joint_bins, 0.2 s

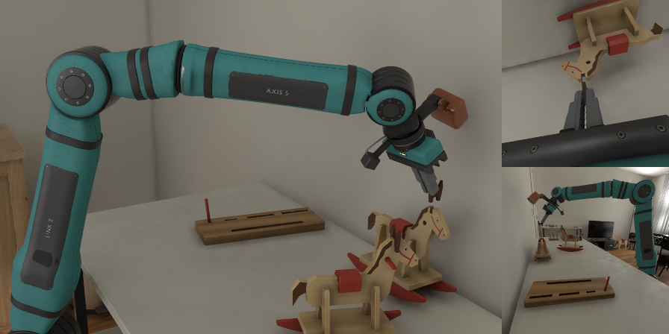R joints 56 10 86 22 58 -43, 568 -619 1016, 50 -18 -85, 34 94 0, 5. Camera -505 -1079 1410, 72 62 -30, 65 -76 0

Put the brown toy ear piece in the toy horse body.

128 128 131 129 125 127 0
